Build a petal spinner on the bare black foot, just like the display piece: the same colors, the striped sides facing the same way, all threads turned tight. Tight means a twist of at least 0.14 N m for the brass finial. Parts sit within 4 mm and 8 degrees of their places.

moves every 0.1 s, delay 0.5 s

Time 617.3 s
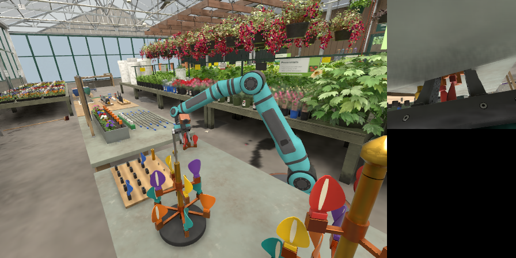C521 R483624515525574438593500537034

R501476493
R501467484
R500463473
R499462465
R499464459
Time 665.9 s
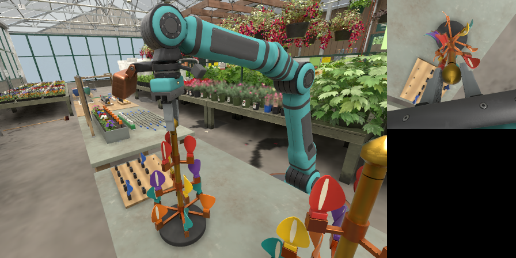C521 R484540359501600500467500405029

R500498501500562500500
R500498502500562500500
R501498501500555500500
R501498501500534500500
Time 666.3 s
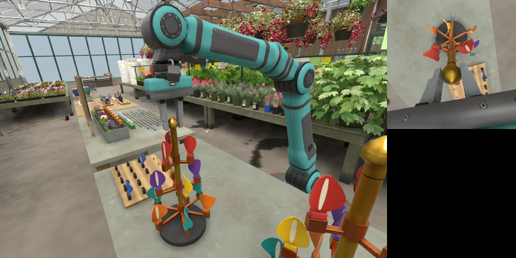C521 R484540359500600500408500460029

R501498501500514500512
hold
hold
hold
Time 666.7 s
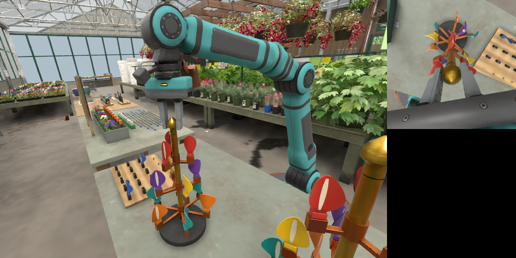C521 R484540359500600500409500541029

R502498500500493500500
R502498500500473500500
R502498500500453500500
R502499501500442500500
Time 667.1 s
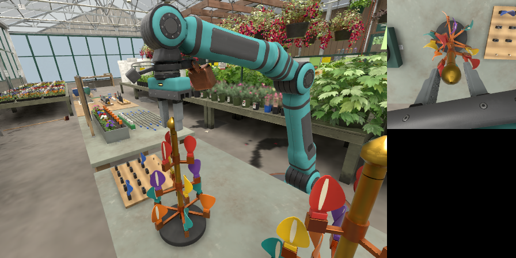C521 R484540359500600500425500567041

R501499501500439500500
R501499500500439501500
R501498500500439501500
R502498500500439501500
